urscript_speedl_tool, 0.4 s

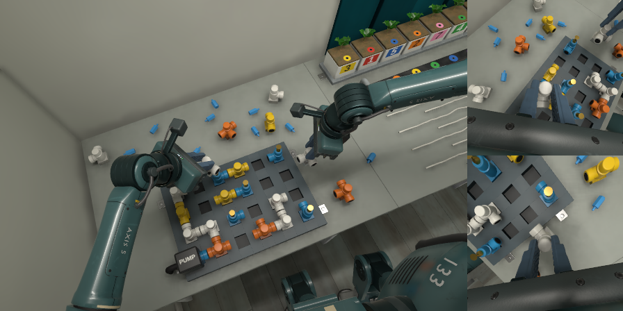R 152 683 340, -21 98 2, 10 0 100, 20. L -106 616 286, 42 79 45, 72 1 -69, 20. Base. Camera 798, -6 90 44, 100 6 0

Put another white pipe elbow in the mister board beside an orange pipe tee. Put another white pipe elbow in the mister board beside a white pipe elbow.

speedl(in_tool([0.069, -0.048, 0.038, -0.03, 0.00, 0.08]), a=5) # right
rq_move(215) # right
speedl(in_tool([0.011, 0.198, 0.049, -0.44, 0.01, 0.56]), a=5) # left
rq_move(215) # left
set_base([0.000, 0.000, 0.000])
